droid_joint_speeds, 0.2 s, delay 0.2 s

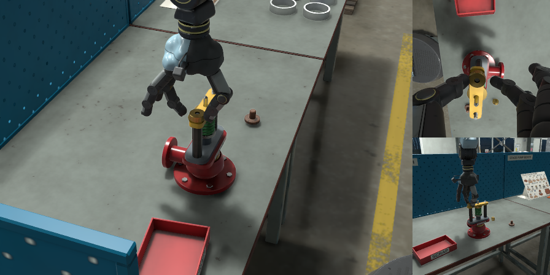R joints -50 57 -35 96 47 42 -14, 692 304 220, 0 0 -100, 100 9 0, 37, tips 0 -34 175, 30 95 176, 0 27 177, -30 96 176. Torso joints 753. Camera 277 1169 881, 32 -72 -61, -91 -42 1

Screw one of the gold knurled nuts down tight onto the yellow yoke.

[-0.16, -0.19, 0.01, 0.42, 0.10, -0.20, -0.11, 0.80, 0.000, 0.020, -0.002, 0.000, 0.000, 0.000, 0.000, 0.000, 0.000, 0.000, 0.000, 0.000, -0.009]
